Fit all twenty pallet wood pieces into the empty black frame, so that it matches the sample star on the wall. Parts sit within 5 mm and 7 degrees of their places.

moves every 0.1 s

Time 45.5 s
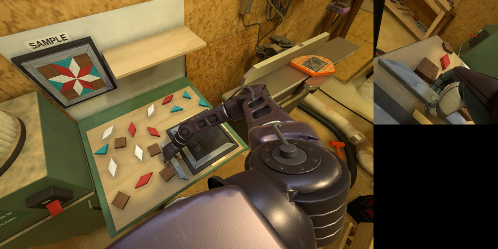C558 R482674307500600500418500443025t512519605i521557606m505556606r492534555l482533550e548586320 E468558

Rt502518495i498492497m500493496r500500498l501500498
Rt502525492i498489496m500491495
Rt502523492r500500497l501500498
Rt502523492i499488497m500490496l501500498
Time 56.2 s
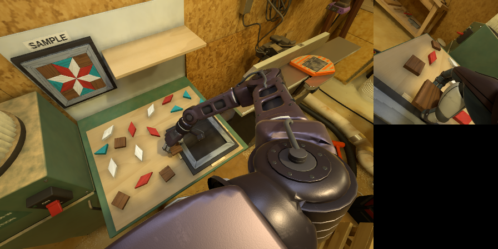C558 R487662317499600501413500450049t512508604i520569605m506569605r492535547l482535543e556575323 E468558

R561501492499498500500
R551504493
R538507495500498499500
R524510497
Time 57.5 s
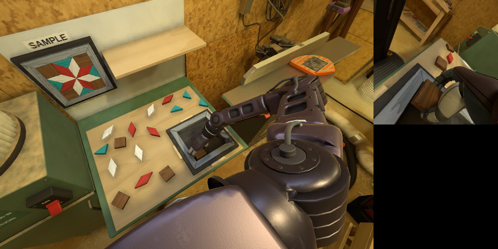C558 R512666314500600501415500447049t514508605i520569605m506569605r492536547l482535543e572573315 E468558

R497501500499501500500
R497503500t500519498
R499505499
R499506498
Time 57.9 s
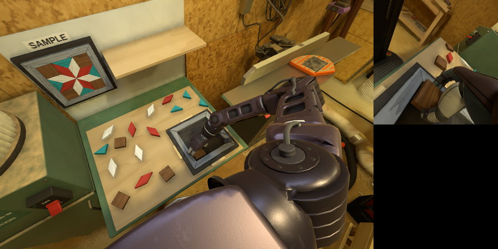C558 R511667314500600500414500448049t514508605i520569605m506569605r492536547l482535543e571574315 E468558

R499506497
R499504496
R499502496
R499500497
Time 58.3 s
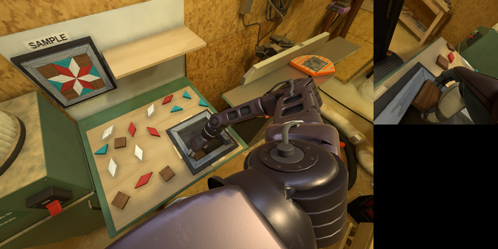C558 R511669313499600500414499448049t513508605i520568605m505569605r492536547l482535543e571575315 E468558

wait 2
Rt501514499i500494500m500495499
R499499499t500505500i500498500m500498500
R499497499t500499500i500501500m500501500
R499495499t500497500i500503500m500503500
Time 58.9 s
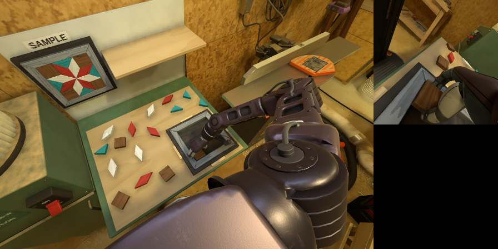C558 R511668313500600500414500448051t513506605i520569605m505569605r492536547l482535543e571575315 E468558

R499491499t500496500i500505500m500505500
R499488499t500494500i500508500m500507500r500499503l500500501
R497487498t500497500i500506500l500499505
R493488495i500503500r500498506l500499503
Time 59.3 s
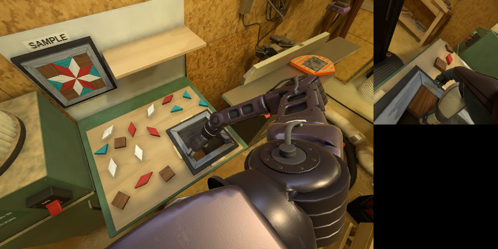C558 R511665313500600500414500448062t513501605i520576605m506575605r492535548l482535544e573573315 E468558

R484490490500498500500e492495507
R474493484500496499500r500500503l500500501
R460496475500495499500r500500502
R449499468500494499500r500500502
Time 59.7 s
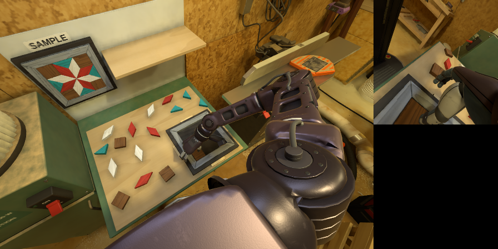C558 R504662308500600500416500445064t513501605i520577605m506577605r492534553l481534547e566572319 E468558

R444500465500493500500l501500501
R446501466500493500500r500500501l501499503e449514514
R456505471500494500500
R467510478500496500500l500500501
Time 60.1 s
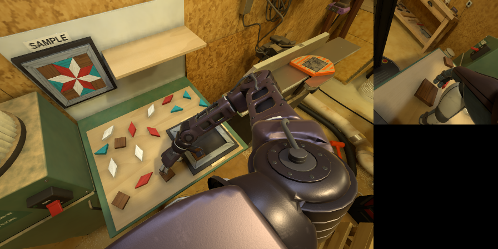C558 R481663294501600500422501437064t513501605i520577605m506577605r492534555l482533550e548578324 E468558

R479515486500498500500
R488516492500499500500
R495511496
hold
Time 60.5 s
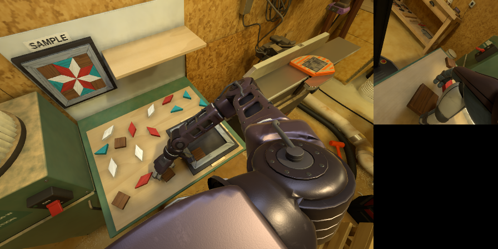C558 R475669291501600500424501435064t513501605i520577605m506577605r492534555l482533550e540583323 E468558

hold
hold
hold
R501506500500499501500t500504500i500495500m500495500
R501512501
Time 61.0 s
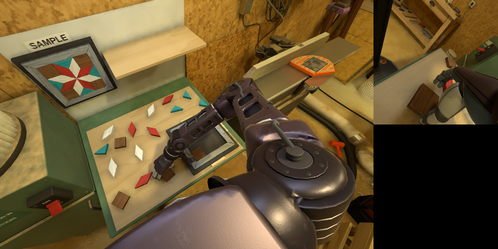C558 R476669291500600500424500435062t513502605i520576605m505576605r492534555l482533550e540584323 E468558

R501514501t500504500i500495500m500495500
R500510500t500504500i500495500m500495500
R500506499t500504500i500495500m500495500
R499503499t500504500i500495500m500495500
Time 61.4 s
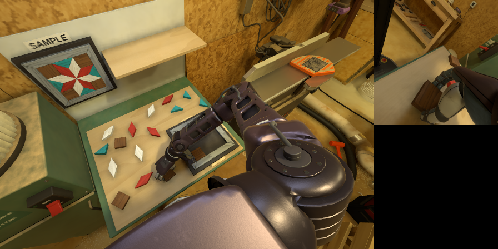C558 R476674291500600500424500435051t513506605i520570605m505570605r492534555l482533550e539586322 E468558

Rt500503500i500499500m500499500
Rt500510500i499496500m500496499r500500498l500500499
Rt501517499i499493500m500493499l500500498
Rt501517498i499492499m500492498r500500497l501500498
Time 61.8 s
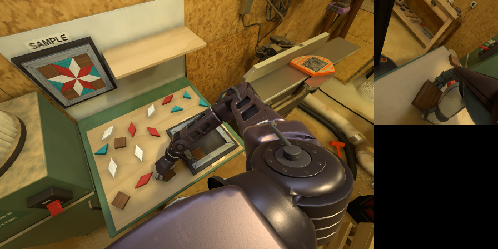C558 R476674291500600500424500435049t513508605i520569606m506569605r492534553l482533548e539586322 E468558

Rt501518498i499491499m499491498l501501498
Rr500500498l501501498
Rr500500498l500500498
R500499499i500491499r500500498l500500498
R500493499
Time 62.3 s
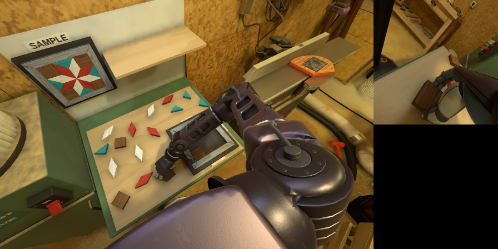C558 R476674291500600500424500435049t513508605i520569605m505569605r492534550l482534545e539586322 E468558

R499485499r500500498l500500498
R499480500
R500480500
R502481502500502500500t500517498r500501499l500501499
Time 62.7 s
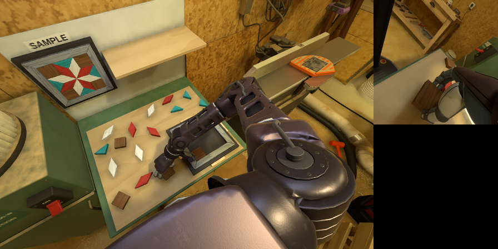C558 R476666291500600500424500435049t513507605i520569605m505569605r492534549l482534544e542583324 E468558

R504483504500505500500
R510487514500511500500
R516492524500518500500
R526496537500528500500r499501499
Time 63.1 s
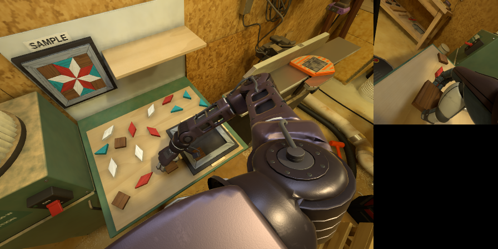C558 R481662298500600500414500450049t512507605i520568605m505569605r492535548l482535543e550579323 E468558

R533499546500536500500
R537500552500540500500
R538500554500540500500
R537500554500540500500
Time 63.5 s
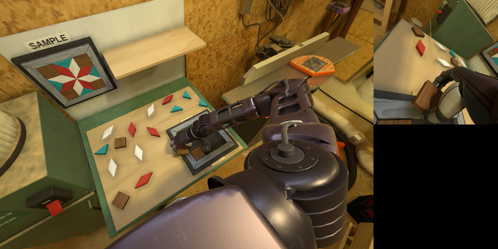C558 R495662319500600499400500500049t512507605i520568605m505569605r491535547l482535543e568577316 E468558

R537500554500541500500
R537500553501540500500
R538500555501541499500
R538501555501541499500
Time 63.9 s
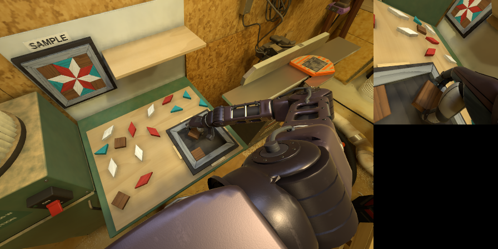C558 R510662340500600499415500552049t512507605i520568605m505569605r491535547l482535543e578577308 E468558

R535501552500540500500
R529504544501533500500
R522507533501525500500
R513511520500516499500
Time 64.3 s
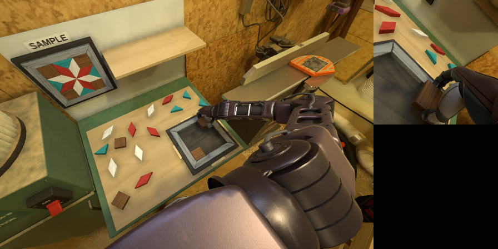C558 R521664356499600500443500582049t512507605i520568605m505569605r491535547l482535543e579580305 E468558

R507511510500509500500
R501508503
hold
R499500500501500499500
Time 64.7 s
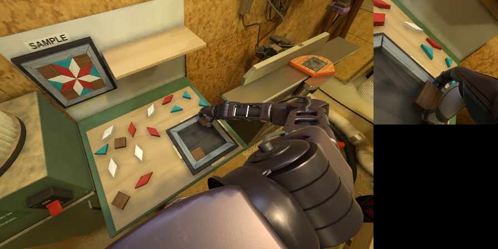C558 R522666358499600500447500585049t512507605i520568605m505569605r491535547l482535543e578583305 E468558

hold
hold
hold
R499501499
R499502500500501500500
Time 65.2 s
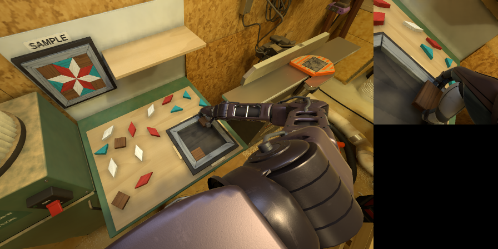C558 R522667358500600500447500585049t512507605i520568605m505569605r491535547l482535543e578583305 E468558

R499503500
R499504500t502518498i499492499r500501499
R499506501
R500506502
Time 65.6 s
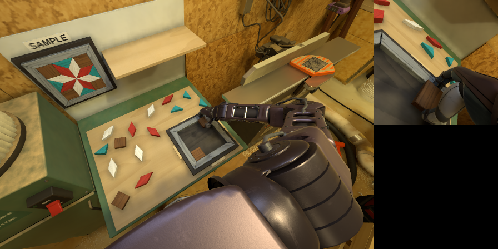C558 R522668358500600500448500585049t513507605i520569605m505569605r491536547l482535543e577585305 E468558

R500504503
R500501502
hold
hold
hold
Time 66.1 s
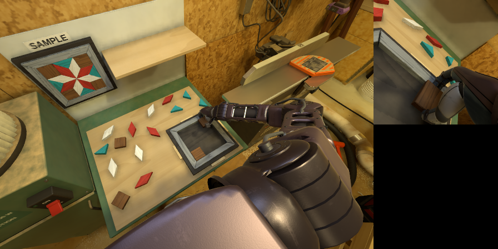C558 R522669359500600500448500585049t513507604i520568605m505568605r491536547l482535543e576585305 E468558

Rt500509500i500496500m500496500
R499499500t500501500i499500500m500499500
R499497500t500498500i500502500m500502500
R499495500t500496500i500504500m500504500
R499491500t500494500i500509500m500508500r500500501l500500501
R499488499t500496500i500507500r500497503l501498502
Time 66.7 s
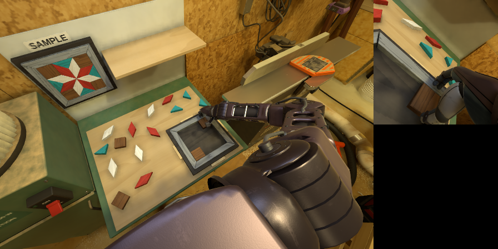C558 R522668359500600500448500585059t513502605i520573605m505573605r491536547l482535543e576584305 E468558

R497487497t500499500r500499504l500498504
R495488494500499500500r500499503l500499503
R487490486500497500500r500500505e503494502
R478492477500495500500l501500501
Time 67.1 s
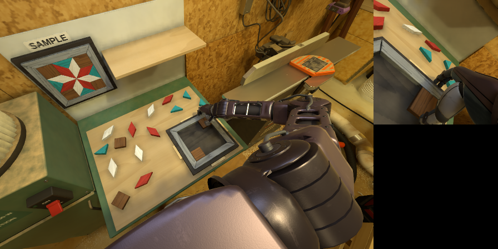C558 R520663357500600500447500585064t512501605i520577605m505577605r491534552l482533547e578581305 E468558

R466496465499494500500r500500504l501500501
R458499457499492500500r500500502l500500501
R453500453500491500500l500500501
R453499453500491500500l500500501
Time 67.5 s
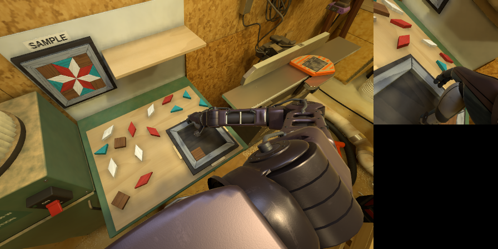C558 R505662342500600500438500579064t512501605i520577605m505577605r492534555l482533548e576586304 E468558

R453500452500491500500l500500501
R453500451500491500500l500500501
R453500451500491500500l500500501e474526496
R453500452500491500500
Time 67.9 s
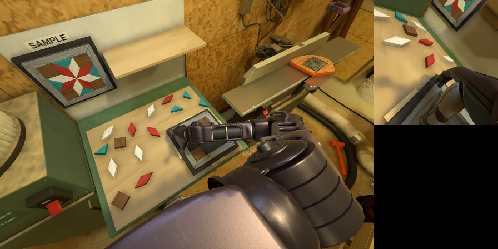C558 R487662323500600500430500571064t512501605i520577605m505577605r492534556l482533549e568597302 E468558

R453500453500491500500l501500501
R453500452499491500500
R453499452499491500500
R453499452500491500500e459524490
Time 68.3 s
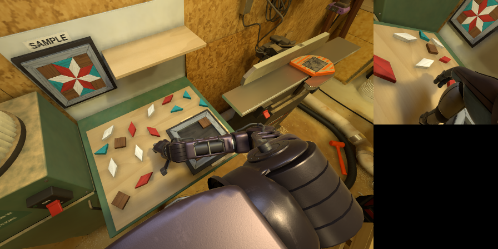C558 R469662305500600500421500562064t512501605i520577605m505577605r492534556l482533550e554608298 E468558

R453500452500491500500
R453500453500491500500
R453500452500491500500
R454499452500491500500
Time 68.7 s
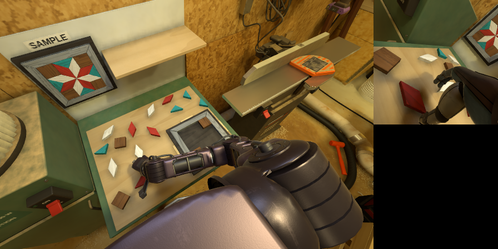C558 R451662287500600500415500552064t512501605i520577605m505577605r492534556l482533550e537616292 E468558

R454499452500491500500e451510480
R455500454500491500500e452506481
R462505462500493500500
R471511470500494500500
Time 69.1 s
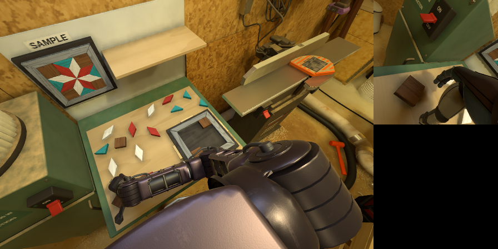C558 R434662269501600500409501542064t512501605i520577605m505577605r492534556l482533550e519619285 E468558

R483516481
R491516490
R496511496
R498504498499499501500
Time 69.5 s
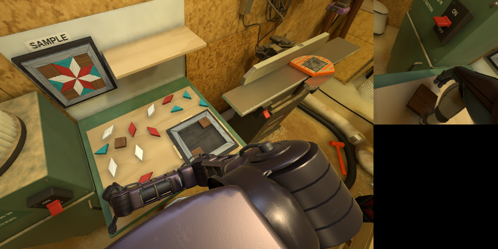C558 R429668264501600500408501539064t512501605i520577605m505577605r492534556l482533550e514620280 E468558

R500501499
R500500500500500500500
R500500500
hold
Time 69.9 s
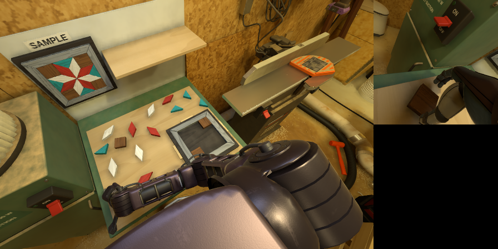C558 R429668264500600500408500539064t512501605i520577605m505577605r492534556l482533550e514620280 E468558

R500504500t500504500i500494500m500495500
R501511500
R501514500501500500500t500504500i500495500m500495500
R501513500t500504500i500495500m500495500
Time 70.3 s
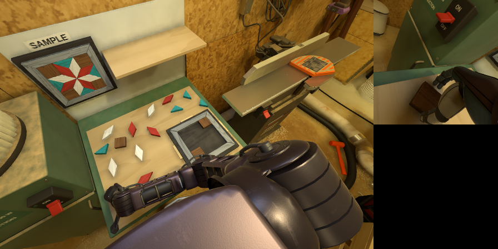C558 R430671264500600500408500539055t513505605i519572605m505572605r492534556l482533550e515621279 E468558

R500509499t500504500i500495500m500495500
R500506499t500504500i500495500m500495500
Ri500498500m500499500
Rt501511500i500496500m500497500r500500498l500500499
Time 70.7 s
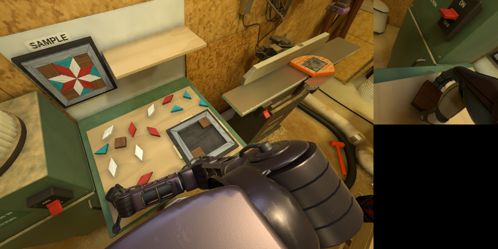C558 R430674264500600500408500539050t513507605i520569605m505569605r492534555l482533549e514621278 E468558

Rt501518499i500493500m500494499l500500498
Rt501518498m500493498r500500497
Rt501518498i499491499m500491498l501500498
Rt501517498r500500498l501500498
Rr500500498
Rr500500498l500500498
R500496500
R500489500r500500498l500500498
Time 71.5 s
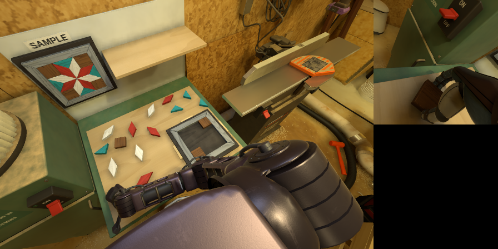C558 R430673264500600500408500539049t513508605i520568605m505569605r492534551l482533545e515621278 E468558

R499483500e499497507
R499480500
R501480500r500501498l500501499
R503482502
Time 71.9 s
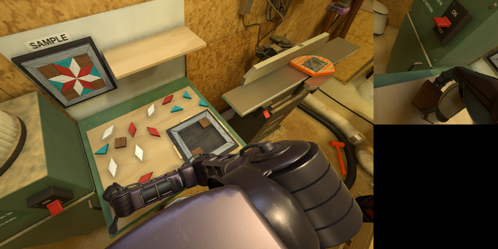C558 R430666264500600500408500539049t513508605i520568605m505569605r492534549l482533544e515620281 E468558

R511486506500502500500
R521490513500504500500
R536494521500506500500
R548497529500508500500e548496518
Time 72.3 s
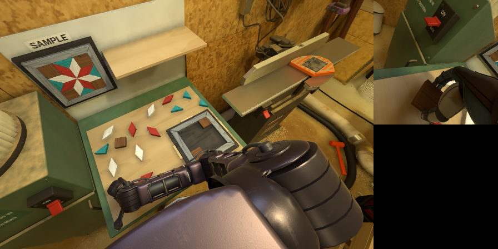C558 R436662268500600500409500542049t513508605i520568605m505569605r492535548l482534543e522620284 E468558

R557499535500509500500e557492520
R560501536500510499500e560487518
R560501537500510499500e560483515
R560500536500510499500e560477514
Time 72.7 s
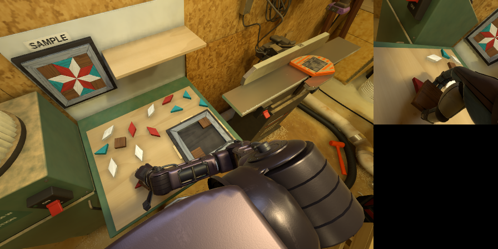C558 R460662283500600500416500554049t513508605i520568605m505569605r492535548l482534543e545616291 E468558

R559500536500510500500e558473512
R559500536500510500500e556468510
R560500536500510500500e554463509
R560500537501510500500e549459507
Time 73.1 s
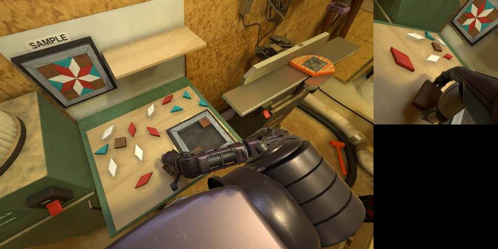C558 R484661297500600500424500565049t513508605i520568605m505569605r492535548l482534543e567603295 E468558

R559500536501510499500
R559500536500510499500
R559500536500510500500
R559500537500510500500
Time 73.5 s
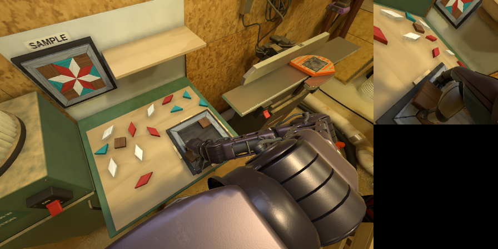C558 R504661310500600500432500574049t513508605i520568605m505569605r492535548l482534543e583586297 E468558

R560500537500509500500
R560499537500510499500
R553501532501509499500
R542505525501507499500
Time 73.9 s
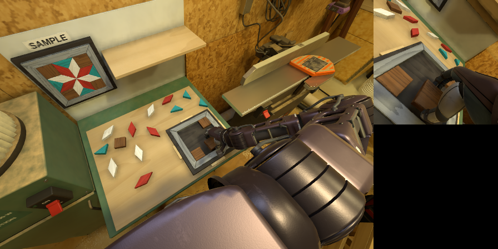C558 R530661325500600500444500583049t513508605i520568605m505569605r492535548l482534543e591570297 E468558

R528509517500505500500
R516511510
R507509505
R502505501
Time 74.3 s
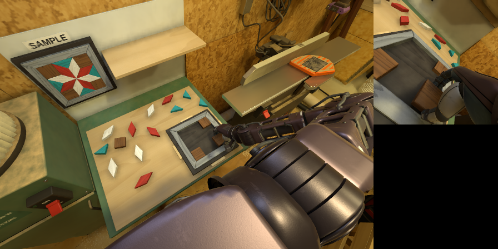C558 R538665330500600500447500585049t513508605i520568605m505569605r492535548l482534543e591570296 E468558

hold
hold
R499501501
R498503503500501499500
R498505502
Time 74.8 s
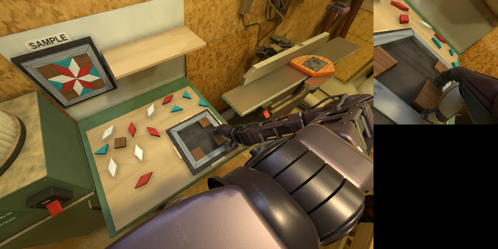C558 R539666331500600500448500585049t513508605i520568605m505569605r492535548l482534543e591571296 E468558

R499506501
R501506500
R502505499
R502503499
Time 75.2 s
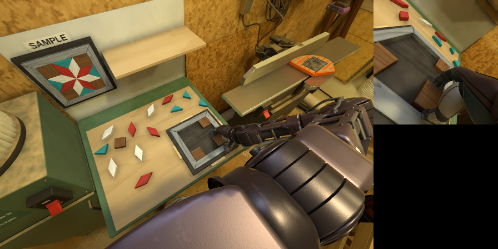C558 R539669331501600500448500585049t513508605i520568605m505569605r492535548l482534543e591573296 E468558

R502501499
hold
hold
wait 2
R500499499t501513499i500493499m500494499r500501499l500501500
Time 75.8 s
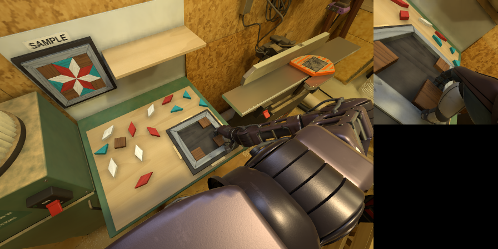C558 R540669331501600500448500585049t513508605i520569605m505569605r492535548l482534543e591573296 E468558

R500498499t500504500i500498500m500498500r500501500
R500497500t500499500i500501500m500501500r500499500l500499500
R500495500t500497500i500503500m500503500r500499500l500499500
R499491499t500495500i500505500m500505500
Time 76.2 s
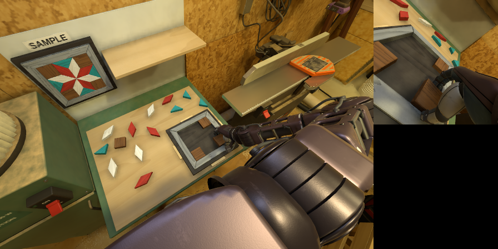C558 R540668331501600500448500585054t513505605i520571605m506572605r492534548l482534543e591572296 E468558

R498488499t500490500i500510500m500510500r500500503l501499503
R495487499t500494500m500508500
R491488500i500504500r500500506l500501504
R480490499500501501500l500500504
